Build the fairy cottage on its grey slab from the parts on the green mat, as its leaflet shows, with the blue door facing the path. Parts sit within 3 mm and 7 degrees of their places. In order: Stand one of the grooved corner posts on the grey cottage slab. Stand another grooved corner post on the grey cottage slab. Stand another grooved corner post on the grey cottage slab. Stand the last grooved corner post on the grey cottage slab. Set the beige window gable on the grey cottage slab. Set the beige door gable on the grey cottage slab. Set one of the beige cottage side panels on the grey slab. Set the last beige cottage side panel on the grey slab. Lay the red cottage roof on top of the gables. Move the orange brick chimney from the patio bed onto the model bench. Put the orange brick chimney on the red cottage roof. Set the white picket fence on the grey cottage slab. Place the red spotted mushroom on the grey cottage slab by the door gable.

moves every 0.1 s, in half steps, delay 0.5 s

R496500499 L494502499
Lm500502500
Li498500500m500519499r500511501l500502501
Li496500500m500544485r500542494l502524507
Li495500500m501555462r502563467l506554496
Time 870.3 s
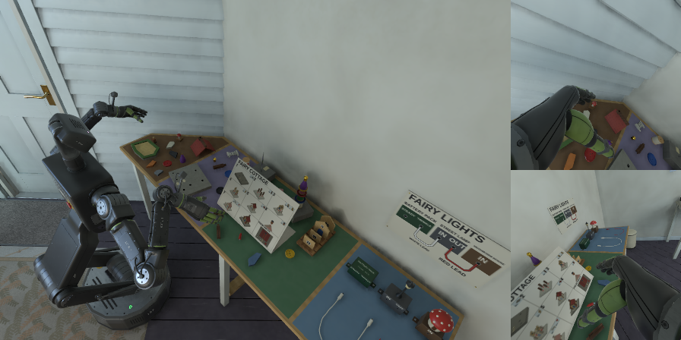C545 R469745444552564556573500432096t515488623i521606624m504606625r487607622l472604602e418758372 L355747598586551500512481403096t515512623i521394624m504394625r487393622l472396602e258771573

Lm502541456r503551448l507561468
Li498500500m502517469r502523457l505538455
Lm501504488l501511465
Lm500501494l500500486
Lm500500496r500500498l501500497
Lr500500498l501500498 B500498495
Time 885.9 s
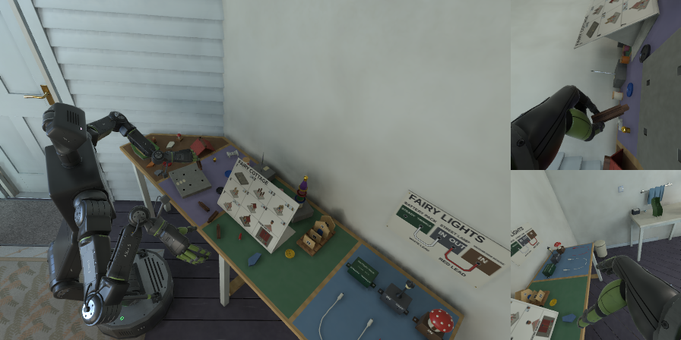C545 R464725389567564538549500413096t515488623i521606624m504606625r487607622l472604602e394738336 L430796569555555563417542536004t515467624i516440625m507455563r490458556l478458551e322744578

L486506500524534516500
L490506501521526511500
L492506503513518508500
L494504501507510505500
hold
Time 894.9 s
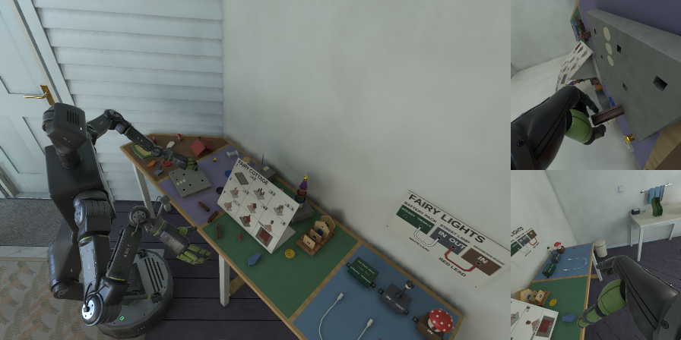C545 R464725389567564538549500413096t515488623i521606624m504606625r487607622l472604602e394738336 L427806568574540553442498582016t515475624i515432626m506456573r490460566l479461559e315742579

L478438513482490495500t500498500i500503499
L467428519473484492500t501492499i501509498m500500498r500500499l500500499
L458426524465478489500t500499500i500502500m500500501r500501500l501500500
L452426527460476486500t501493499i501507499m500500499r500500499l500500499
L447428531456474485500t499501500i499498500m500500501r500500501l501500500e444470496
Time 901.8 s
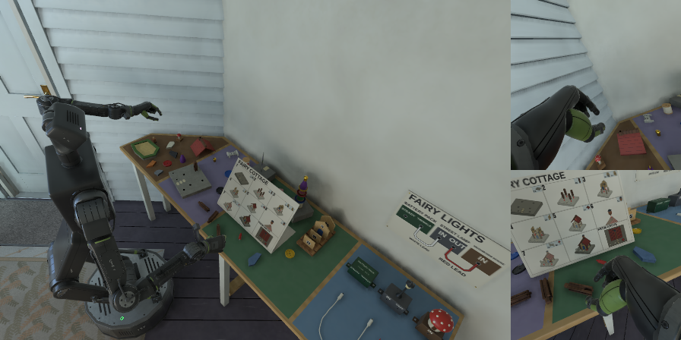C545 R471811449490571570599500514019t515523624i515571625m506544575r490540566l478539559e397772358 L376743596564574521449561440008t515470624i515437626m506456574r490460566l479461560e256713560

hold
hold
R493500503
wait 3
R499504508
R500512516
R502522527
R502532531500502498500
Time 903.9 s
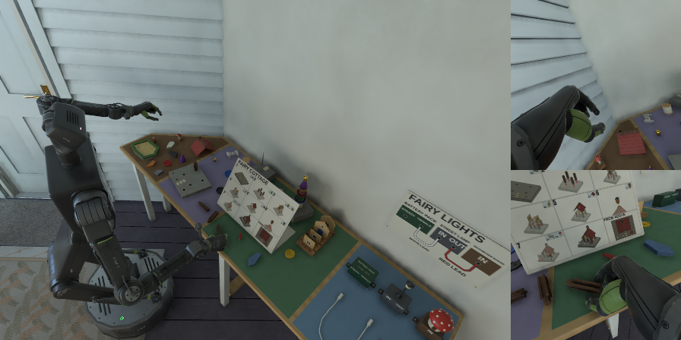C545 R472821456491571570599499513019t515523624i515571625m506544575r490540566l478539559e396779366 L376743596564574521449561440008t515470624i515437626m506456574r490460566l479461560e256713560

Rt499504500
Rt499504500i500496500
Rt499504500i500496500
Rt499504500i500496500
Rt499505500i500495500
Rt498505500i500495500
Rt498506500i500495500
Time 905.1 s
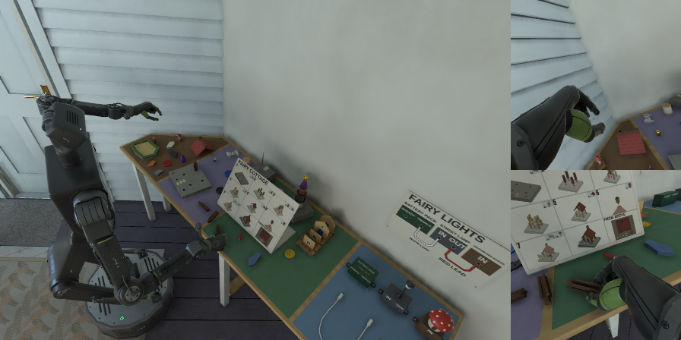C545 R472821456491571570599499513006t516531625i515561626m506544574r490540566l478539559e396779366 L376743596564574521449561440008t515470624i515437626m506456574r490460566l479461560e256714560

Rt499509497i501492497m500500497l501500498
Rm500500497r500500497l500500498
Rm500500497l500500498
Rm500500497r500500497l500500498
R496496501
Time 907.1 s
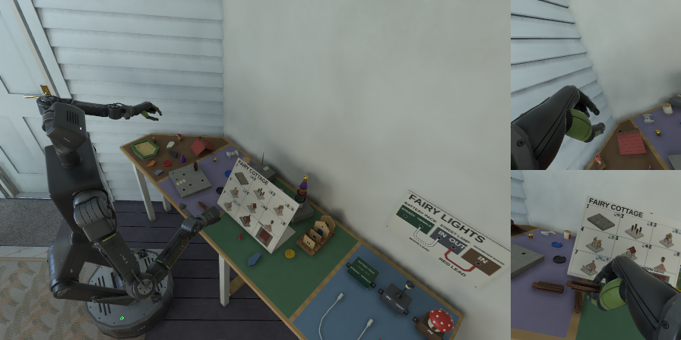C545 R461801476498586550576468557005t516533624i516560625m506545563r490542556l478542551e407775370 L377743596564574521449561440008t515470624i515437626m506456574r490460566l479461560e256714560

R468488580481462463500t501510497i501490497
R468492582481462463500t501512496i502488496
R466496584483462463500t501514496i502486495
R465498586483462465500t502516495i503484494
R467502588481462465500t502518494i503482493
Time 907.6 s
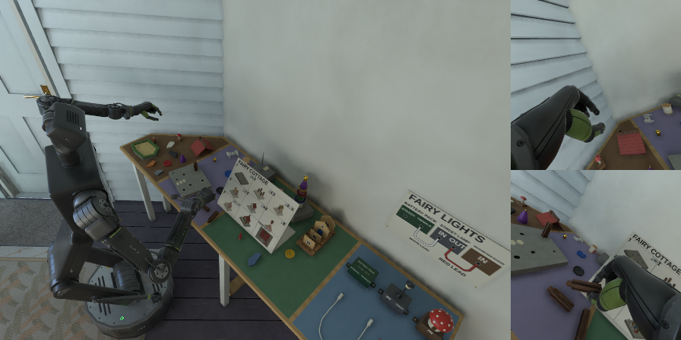C545 R454795495513592537537461584005t516533624i516560625m506545563r490542556l478542551e419773383 L377743596563574521449561440008t515470624i515437626m506456574r490460566l479461560e256713560

R468504592483460463500t502520492i504480492
R466508592483460463500
R466510592483462465500
R470512585485466467500
R473512573488472472500
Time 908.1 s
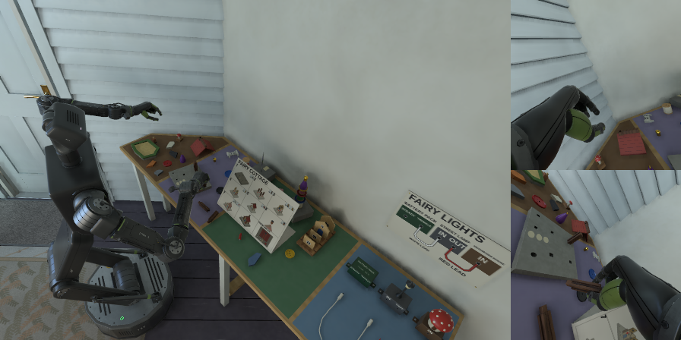C545 R447793518533590529492472596004t517533624i516560625m506545562r490542556l478542551e428769404 L377743596563574521449561440008t515470624i515437626m506456574r490460566l479461560e256713560

R480510552491480480500
R487504534494486487500
R492504515t503516495i500483493
R495502503500498498500t502509498i498489496r500501499
R496502499t502507498i499491497
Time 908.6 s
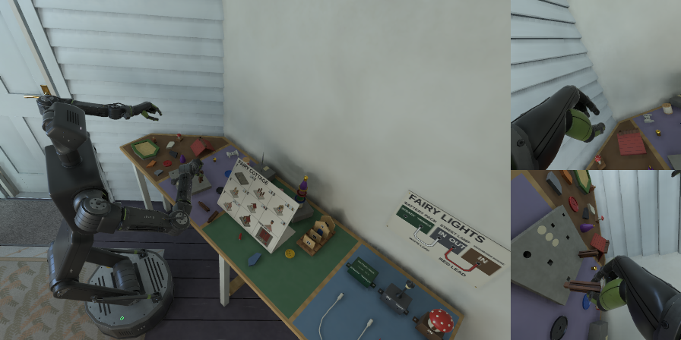C545 R440796541551581530454496589003t517534624i519560626m506545562r490542556l478542551e430760430 L376743596563574521449561439008t515470624i515437626m506456574r490460566l479461560e256713560

Ri500492497
Rt501509497
hold
hold
hold
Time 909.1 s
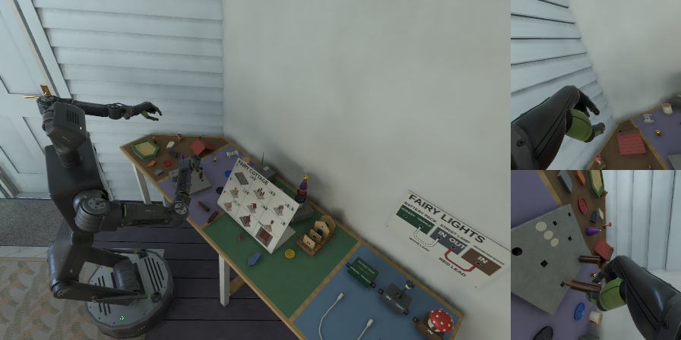C545 R438797548555578532447503585005t517533624i516559625m506545562r490543556l478542551e428756439 L377743596564574521449561440008t515470624i515437626m506456574r490460566l479461560e256713560

hold
hold
R496504499
hold
Rt499509498
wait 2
R500504500498498500500
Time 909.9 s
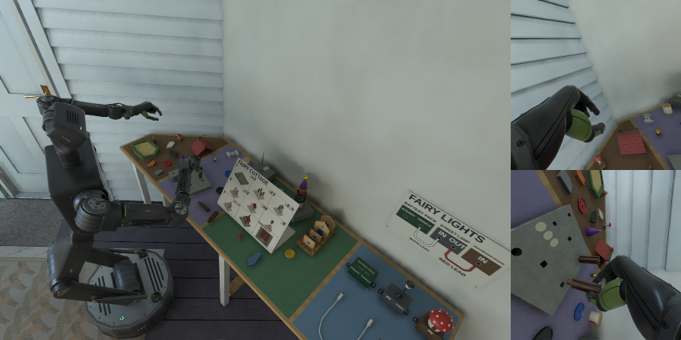C545 R438797548555578532447503585005t518533624i516560625m506545562r490543556l478542551e428756439 L377743596564574521449561440008t515470624i515437626m506456574r490460566l479461560e256713560

R502508500498496498500
R502514500497494495500
R504518501495492495500
R504516501497492495500
R500510502499494496500
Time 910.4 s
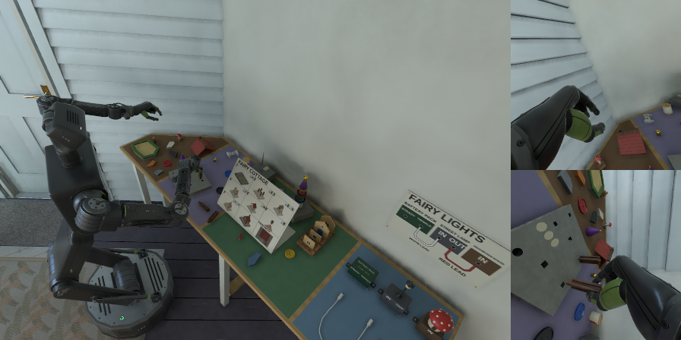C545 R438797548554578532447503585005t517533624i516560625m506545562r490543556l478542551e428757439 L376743596564574521449561440008t515470624i515437626m506456574r490460566l479461560e256713560

R498506500498498498500
hold
hold
hold
hold
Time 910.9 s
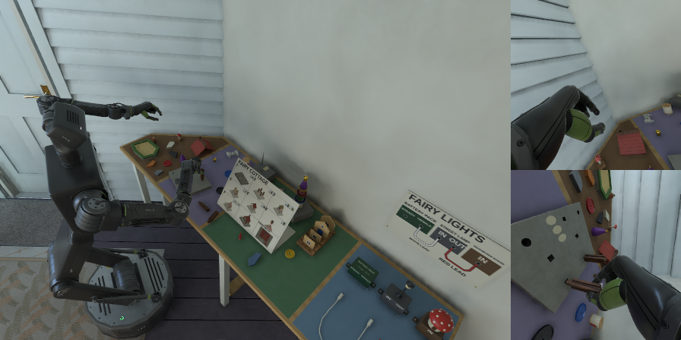C545 R440800548555577533442508581005t517533624i516560625m506545562r490543556l478542551e428756440 L377743596564574521449561440008t515470624i515437626m506456574r490460566l479461560e256713560

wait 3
R496502501500502502500
hold
R495504503
R497504504
R498504502
R500504502
R500504502
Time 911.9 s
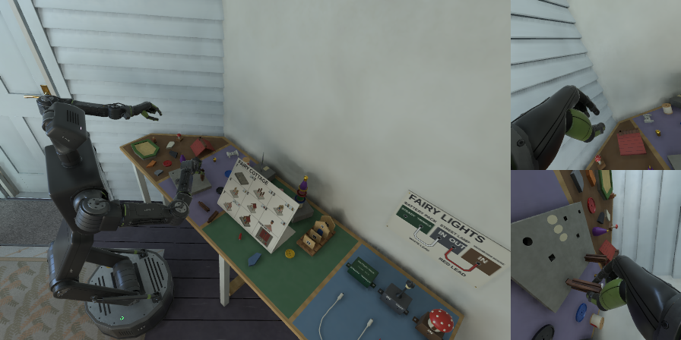C545 R440801548555577532442508581005t517533624i516560625m506545562r490543556l478542551e428756440 L377743596564574521449561440008t515470624i515437626m506456574r490460566l479461560e256713560

R498506502502500500500
R496506499502500498500
R495508495505500497500
R493508495505500497500
R493508495505500497500
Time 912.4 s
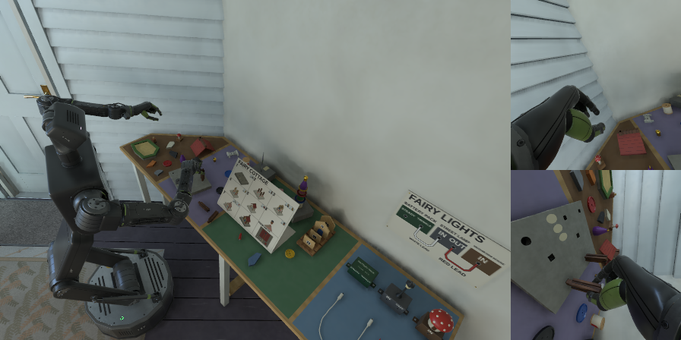C545 R441802549555577532442508581005t517533624i516560625m506545562r490543556l478542551e428756441 L376743596564574521449561440008t515470624i515437626m506456574r490460566l479461560e256713560

R492506497507500497500
R493508495507500495500
R495508495507500495500
R495508495
R494508497502500498500
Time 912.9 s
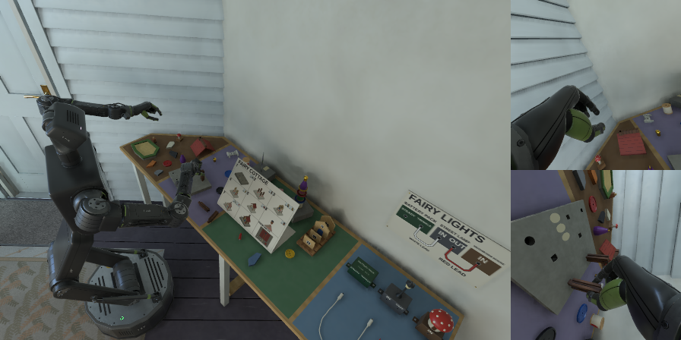C545 R440803548556575534442506581005t517533624i516560625m506545562r490543556l478542551e427758440 L377743596564574521449561440008t515470624i515437626m506456574r490460566l479461560e256713560

R496508499
R496508499
R496508499500500498500
R498500500500500500500t501512496i502488496
hold
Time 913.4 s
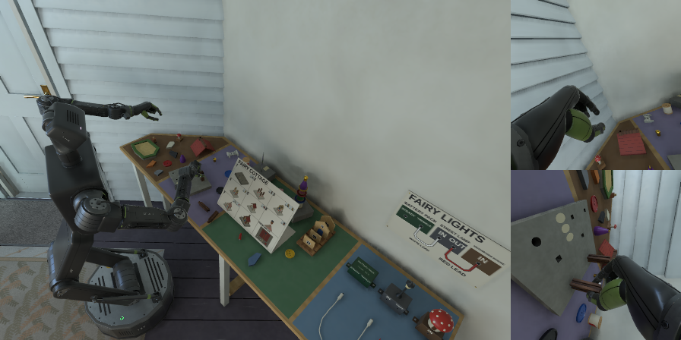C545 R439805547558572538442504582005t517533624i516560625m506545562r490543556l478542551e427761437 L377743596564574521449561440008t515470624i515437626m506456574r490460566l479461560e256713560

hold
hold
hold
hold
Rt500507498i501493498
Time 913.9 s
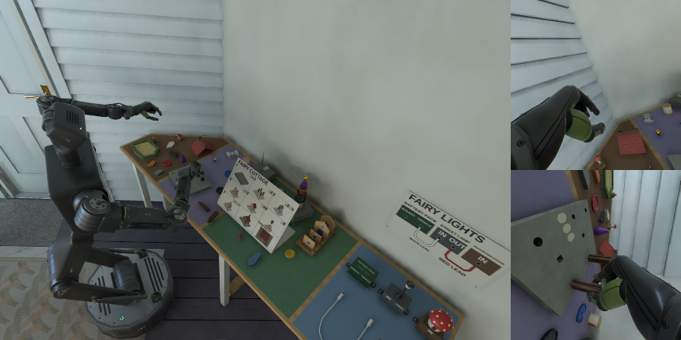C545 R440805547559571539442503582004t516533624i516560625m506545562r490543556l478542551e426762436 L376743596564574521449561440008t515470624i515437626m506456574r490460566l479461560e256713560

Rt500501500i500499500
Rt500498500i500502500
Rt500497500i500503500
R496502501
hold
Rt500497500i500503500m500500502r500499502l500499503
Rt499497500m500499507r500498506
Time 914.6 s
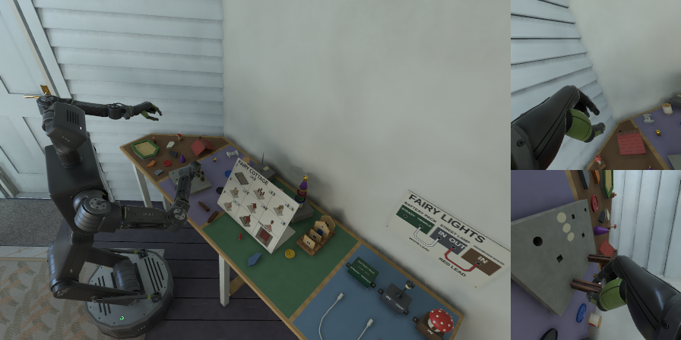C545 R440805547559571539442503582006t516532624i515561625m506545562r490543556l478542551e426762436 L377743596564574521449561440008t515470624i515437626m506456574r490460566l479461560e256713560

Rt499497500i499503500m500499505r500498504l501498506
Rm500499507r500497504
Rt499498500i499502500m500500505r500499505l500500503
R496500499i500502500m500500505l500500502
Rr500501503l500500502
R496498499t500499500m500500502r500500502
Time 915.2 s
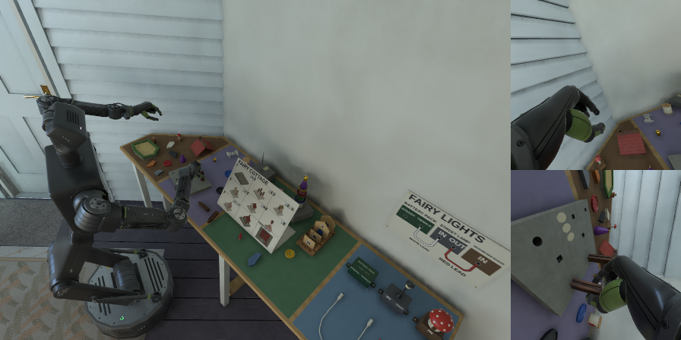C545 R440805547559571539442503582012t516528624i516565625m506545565r490542558l478541553e426762436 L377743596564574521449561440008t515470624i515437626m506456574r490460566l479461560e256713560

R496492499r500500501
R496480499
R498470500500504502500
R498460500499508508500
R498456500500512516500t500499500
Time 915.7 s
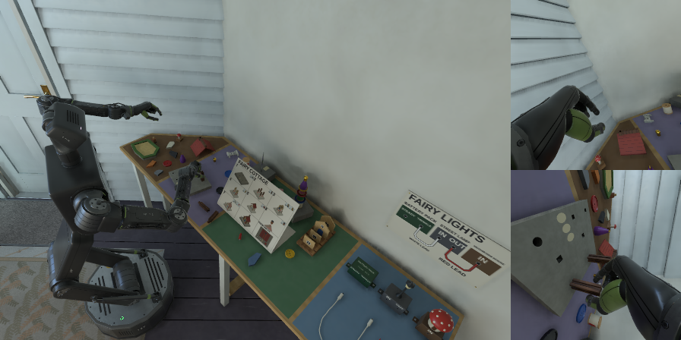C545 R439805547559571539442503582016t515526624i515569625m506544573r490540565l478539559e426762436 L376743596564574521449561440008t515470624i515437626m506456574r490460566l479461560e256713560

R499456496502518525500
R501464490503526533500t500499500i500501500
R502474484502530539500t500499500
R505484477504532541500t500499500i500501500
R509492469504534541500
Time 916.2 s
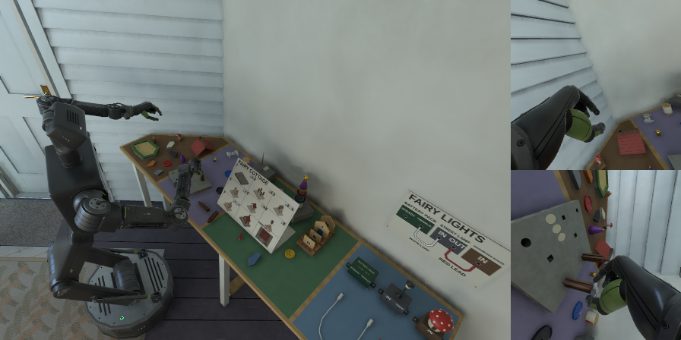C545 R440799547558573537445502583016t515525624i515569625m507543574r490540566l478539559e428760436 L377743596564574521449561440008t515470624i515437626m506456574r490460566l479461560e256713560

R508500461504534543500
R511506455504534543500
R511512449504534543500
R515516441502534543500
R517522436502532543500
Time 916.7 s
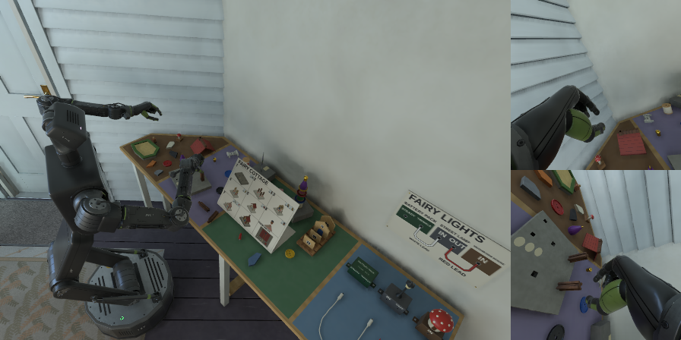C545 R440790543540587528468485594018t515524624i515570625m507543574r490540566l478539559e429760434 L376743596564574521449561440008t515470624i515437626m506456574r490460566l479461560e256713560

R520526432504534543500
R521530426504534543500
R521534422504534543500
R524536419502532541500
R526540415502532541500
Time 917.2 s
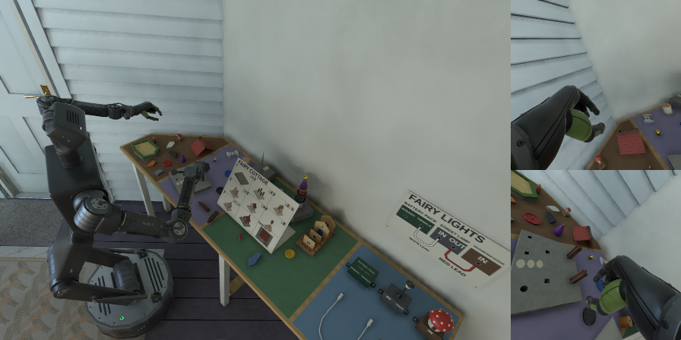C545 R443792530510597522507477597019t515524624i515570625m507544574r490540566l478539559e428766423 L377743596564574521449561440008t515470624i515437626m506456574r490460566l479461560e256713560

R528540417502532541500
R525538425503528537500
R519530440502522529500
R512522457501516518500e494496469
R505512477501508510500
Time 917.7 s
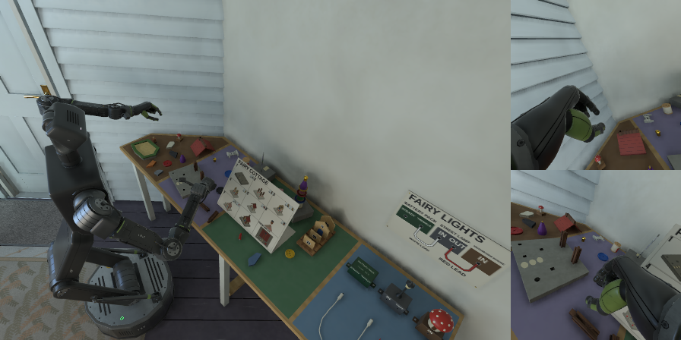C545 R448800510479594528545484588019t515524624i515570625m507544574r490540566l478539559e424773405 L377743596564574521449561440008t515470624i515437626m506456574r490460566l479461560e256713560

hold
hold
R496502501500500500500
hold
hold
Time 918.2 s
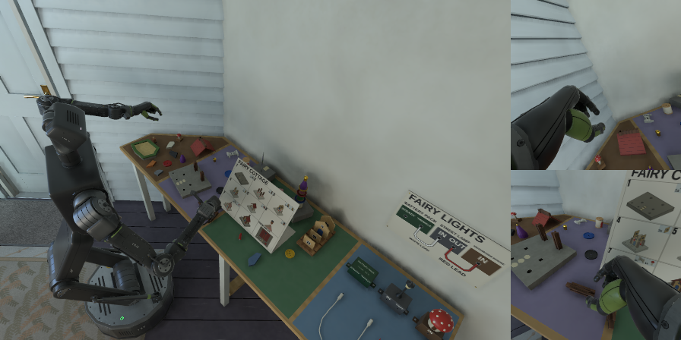C545 R454808492460584537566499575019t515524624i515570625m507544574r490540566l478539559e420775391 L377743596564574521449561440008t515470624i515437626m506456574r490460566l479461560e256713560

hold
hold
R497508508
R496518514
R493530521
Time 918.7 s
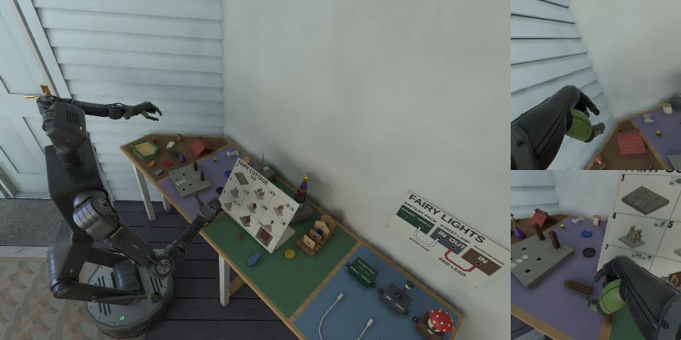C545 R455809491459583538567500574019t515524624i515570625m507544574r490540566l478539559e419774390 L376743596564574521449561440008t515470624i515437626m506456574r490460566l479461560e256713560

R493540523
R491544521500502500500
R490540513
R491526507
R493514503
hold
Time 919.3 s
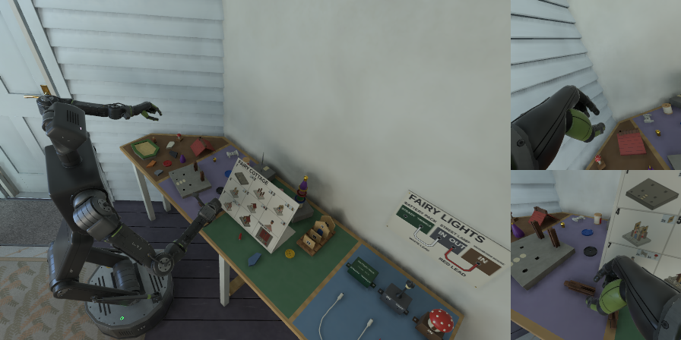C545 R454813494459583538567500574019t515524624i515570625m507544574r490540566l478539559e419776392 L377743596564574521449561440008t515470624i515437626m506456574r490460566l479461560e256713560

R496504501
hold
Rt500505500i500495500
hold
Ri500495500
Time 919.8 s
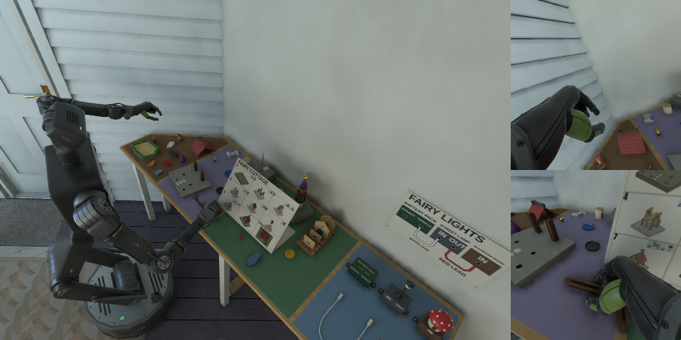C545 R453820497459583538568500573019t515524624i515570625m507544574r490540566l478539559e417779396 L376743596564574521449561440008t515470624i515437626m506456574r490460566l479461560e256713560

Rt500504500i500495500
Rt500504500i500495500
Ri500495500
Rt500504500i501494500
Rt500500499i500498500
Rt501508498i502492497m500500499r500500499l501500499
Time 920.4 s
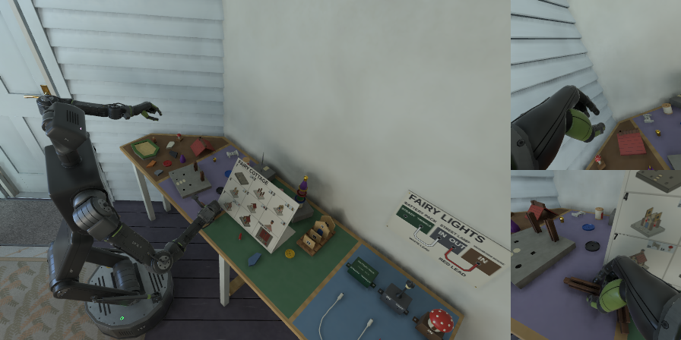C545 R453821497459583538568500573011t515528624i515565625m507544574r490540566l478539559e417779396 L376743596564574521449561440008t515470624i515437626m506456574r490460566l479461560e256713560

Rt502516495i503484494m500500497r500500497l501500497
Rt502522493i503480492
Rm500500497r500500497
Rm500500497r500500497l500500498
Rm500500497l500500498
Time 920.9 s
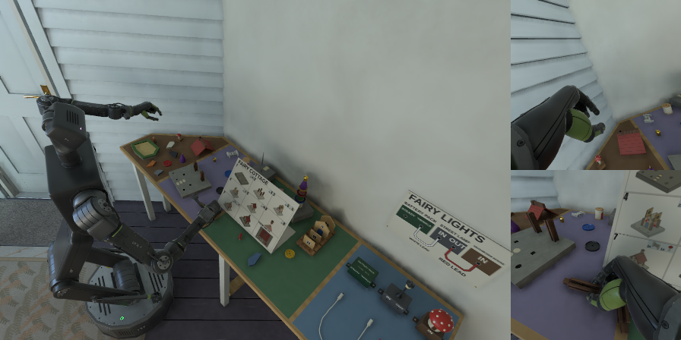C545 R453821497459583538568500573006t515531624i516561626m507544574r490540566l478539559e417779396 L376743596564574521449561440008t515470624i515437626m506456574r490460566l479461560e256713560

Ri504480492m500500497r500500497l500501498
R496500499
R496496499m500500497r500501497l500501498
R496488501500500498500t503517494i501483493m500500497l500501498
R490474511499496494500t503510497i499489496m500500497r500501498l500501498
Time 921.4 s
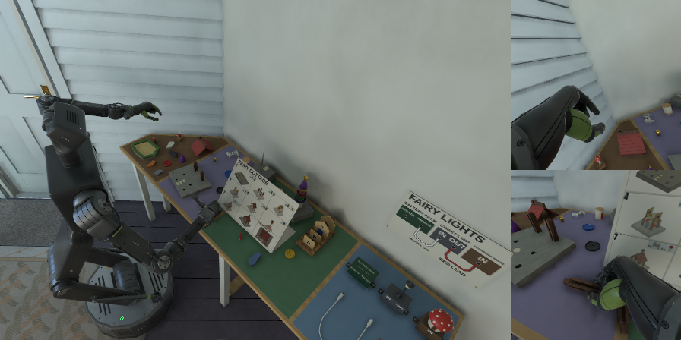C545 R453821497459583538568500573003t515533624i516559625m507544570r490540561l479540556e417779396 L376743596564574521449561440008t515470624i515437626m506456574r490460566l479461560e256713560

R483460520498492488500t503508498i498491497m500500497l500501498
R473448532497484477500m500501498r500501499
R463442543496478469500i501492497
R456440554496472461500r499501499
R449442561494470457500
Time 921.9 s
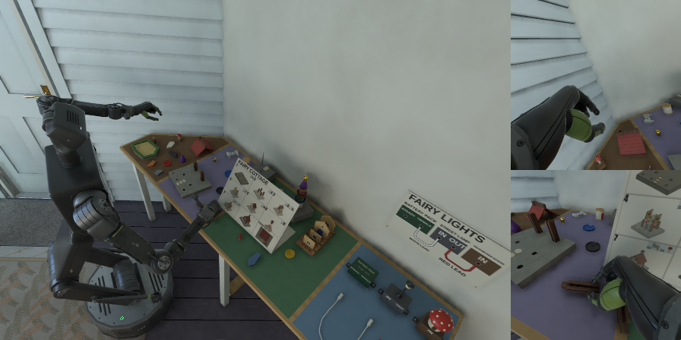C545 R453819497460583538568499574003t514533624i518559625m507544565r490541558l478541553e417778396 L377743596564574521449561440008t515470624i515437626m506456574r490460566l479461560e256713560

R448448563494468455500
R446456563494468455500
R446462563495468453500
R446468563497468453500
R446474563496468455500
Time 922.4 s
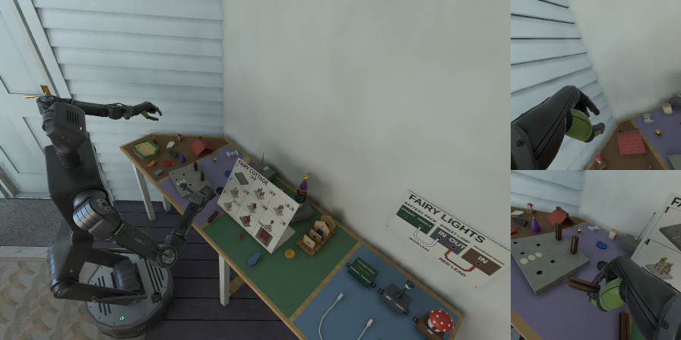C545 R445805507477593529550486585005t516532624i516560625m507545563r490542556l478542551e420776401 L376743596564574521449561440008t515470624i515437626m506456574r490460566l479461560e256713560

R447480561494468455500t501511497i501490497r500501500
R447488561494468455500t501509497i501491497
R447494561494468455500
R449502559494468455500t501510497i502490497
R449506559496468455500
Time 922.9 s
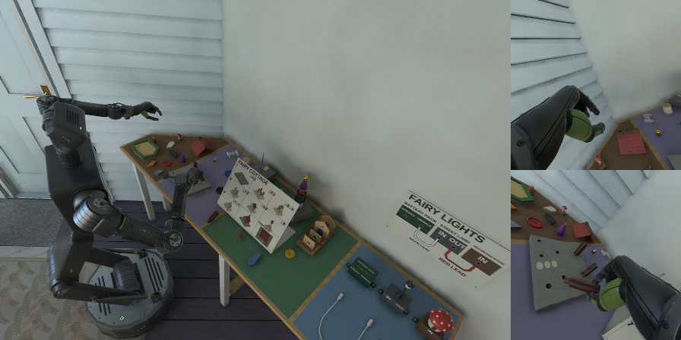C545 R433794524512597523514476596005t516532624i516560625m507545563r490542556l478542551e424772416 L376743596564574521449561440008t515470624i515437626m506456574r490460566l479461560e256713560

R449512559496468455500t501513496i502488496
R449518557496468455500t501515495i502486495
R454522550496472459500t501517494i502484494
R461522543497476465500t502518494i503482493e490482539
R473516532498482475500t503520493i504480492e498480528
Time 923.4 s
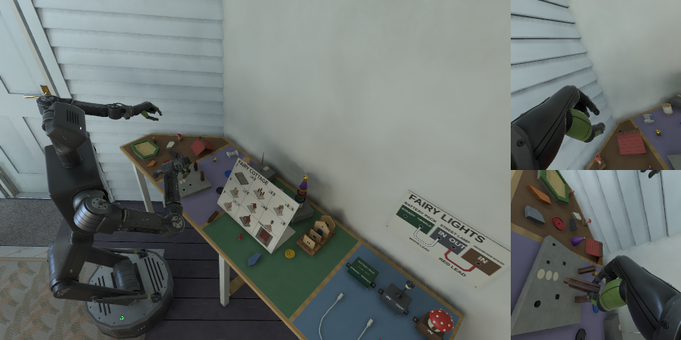C545 R421792540544586526476483596005t516532624i516560625m507545563r490543556l478542551e423768432 L376743596563574521449561440008t515470624i515437626m506456574r490460566l479461560e256713560

R483512520498490486500t502518494i503482493e504482517
R491506509499496492500t502516495i502484494r500501499
R494502501500498498500t501509498i499490497
R496502499t502508498i501491498
hold
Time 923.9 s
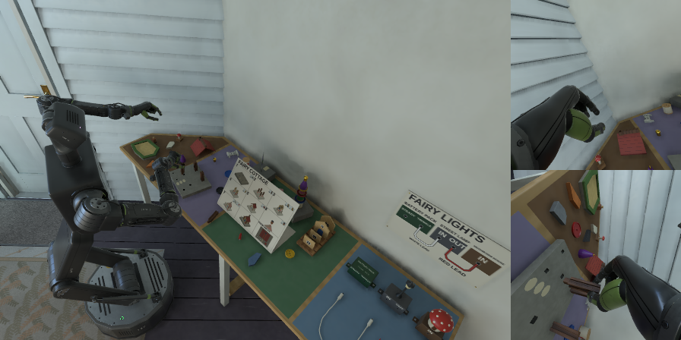C545 R411796555564567538449500586004t515533624i516559625m507545563r490543556l478542551e418764446 L376743596564574521449561440008t515470624i515437626m506456574r490460566l479461560e256713560

hold
Ri501491497
hold
hold
R498506502
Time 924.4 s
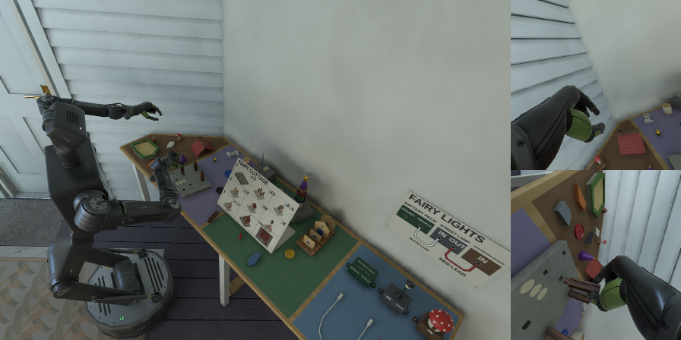C545 R410796556566564540446503584005t516533624i516560626m507545563r490543556l478542551e418762449 L377743596564574521449561440008t515470624i515437626m506456574r490460566l479461560e256714560

R499510504500498500500e510486499
R501514506500496500500e514480502
R505516507500496500500e512484500
R501516506500496500500t500509497
R501510504500496500500
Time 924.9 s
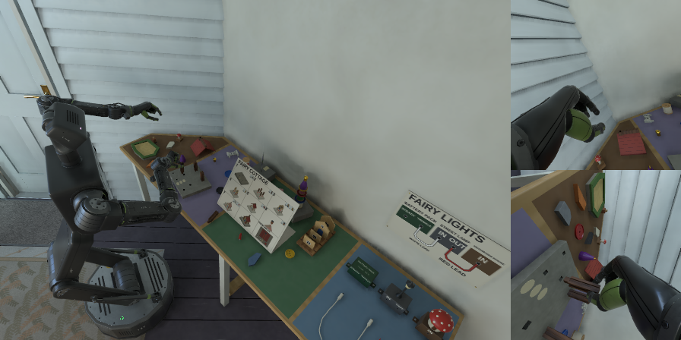C545 R410796556566564540446503584005t516533624i516560626m507545563r490543556l478542551e418762449 L376743596564574521449561440008t515470624i515437626m506456574r490460566l479461560e256714560

R498506502
hold
hold
hold
hold
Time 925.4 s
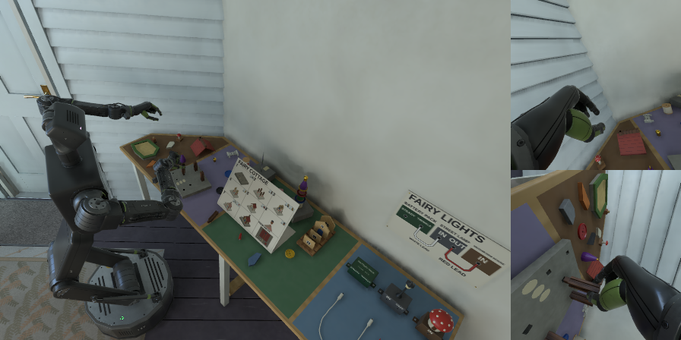C545 R411800558564564542444503583005t516532624i516560626m507545563r490543556l478542551e420760449 L377743596564574521449561440008t515470624i515437626m506456574r490460566l479461560e256713560

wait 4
R498502502
R497504504
R499506504
R499506504
R499504506
R499504506
R498504502
R496506497502500498500
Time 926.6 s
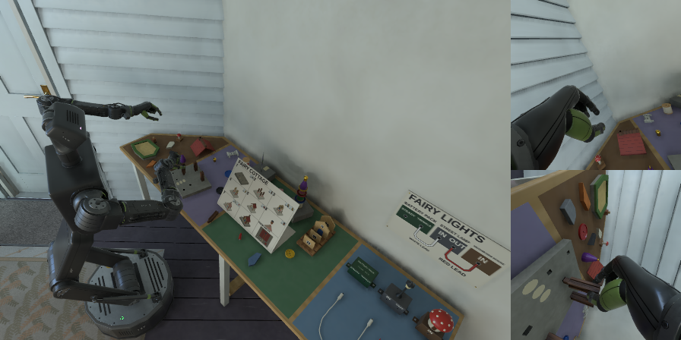C545 R411800558564564542443503582005t516532624i516560626m507545563r490543556l478542551e419760450 L376743596564574521449561440008t515470624i515437626m506456574r490460566l479461560e256713560

R496508497504500499500
R494508497505500497500
R493510495505500497500
R495510495507500497500
R495508495507500495500
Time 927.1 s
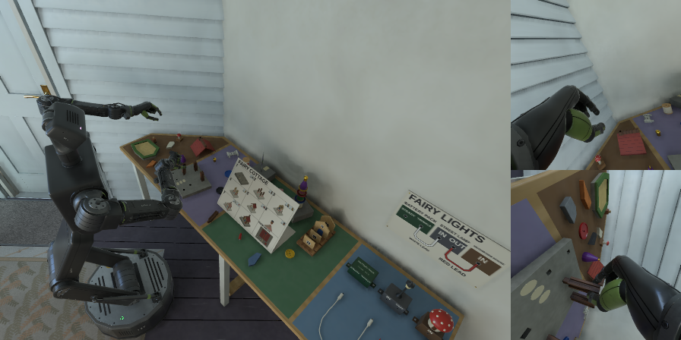C545 R411801559564564542443503582005t516532624i516560626m507545563r490543556l478542551e419760450 L376743596564574521449561440008t515470624i515437626m506456574r490460566l479461560e256713560

R495508495507500495500
R494508497505500497500
R496510497502500498500
R498510500
R498510500500500498500
